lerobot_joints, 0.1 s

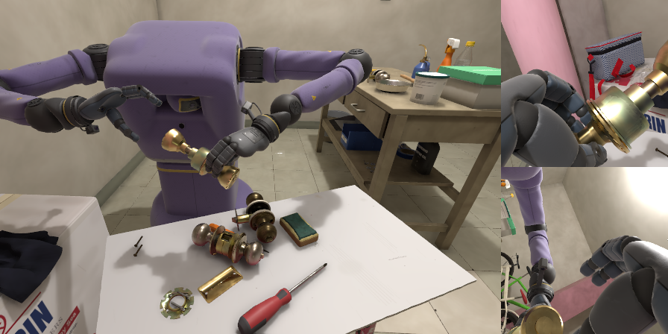R joints 107 40 -88 108 11 28 43, 566 25 283, 22 88 -42, -42 48 77, 76, tips 17 -5 105, 26 86 106, 7 86 106. L joints 129 70 -114 122 62 -13 58, 627 193 200, 13 -57 -81, -88 31 -37, 18, tips 18 -23 105, 26 -57 106, 7 -57 106. Torso joints 27. Camera 1088 278 461, -87 -3 -48, -4 100 1
{"right_j1.pos": 106.6, "right_j2.pos": 39.8, "right_j3.pos": -88.3, "right_j4.pos": 107.8, "right_j5.pos": 11.1, "right_j6.pos": 28.1, "right_j7.pos": 42.9, "right_grip.pos": 92, "right_thumb_x.pos": 16.9, "right_thumb_y.pos": -5.3, "right_thumb_z.pos": 105.3, "right_index_x.pos": 26.3, "right_index_y.pos": 86.1, "right_index_z.pos": 106.2, "right_middle_x.pos": 7.2, "right_middle_y.pos": 86.1, "right_middle_z.pos": 106.2, "left_j1.pos": 128.6, "left_j2.pos": 69.7, "left_j3.pos": -114.2, "left_j4.pos": 121.6, "left_j5.pos": 61.8, "left_j6.pos": -13.2, "left_j7.pos": 57.6, "left_grip.pos": 22, "left_thumb_x.pos": 18.5, "left_thumb_y.pos": -23.3, "left_thumb_z.pos": 104.9, "left_index_x.pos": 26.3, "left_index_y.pos": -57.2, "left_index_z.pos": 106.1, "left_middle_x.pos": 7.2, "left_middle_y.pos": -57.2, "left_middle_z.pos": 106.1, "t1.pos": 26.7}

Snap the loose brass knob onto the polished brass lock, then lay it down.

{"right_j1.pos": 107.7, "right_j2.pos": 42.9, "right_j3.pos": -89.5, "right_j4.pos": 109.7, "right_j5.pos": 12.6, "right_j6.pos": 29.6, "right_j7.pos": 41.9, "right_grip.pos": 92, "right_thumb_x.pos": 17.0, "right_thumb_y.pos": -5.2, "right_thumb_z.pos": 105.4, "right_index_x.pos": 26.3, "right_index_y.pos": 86.3, "right_index_z.pos": 106.2, "right_middle_x.pos": 7.2, "right_middle_y.pos": 86.3, "right_middle_z.pos": 106.2, "left_j1.pos": 133.6, "left_j2.pos": 65.8, "left_j3.pos": -120.6, "left_j4.pos": 118.8, "left_j5.pos": 70.7, "left_j6.pos": -9.4, "left_j7.pos": 47.9, "left_grip.pos": 4, "left_thumb_x.pos": 20.9, "left_thumb_y.pos": -63.3, "left_thumb_z.pos": 83.0, "left_index_x.pos": 26.3, "left_index_y.pos": -29.0, "left_index_z.pos": 89.8, "left_middle_x.pos": 7.2, "left_middle_y.pos": -41.0, "left_middle_z.pos": 99.8, "t1.pos": 26.0}
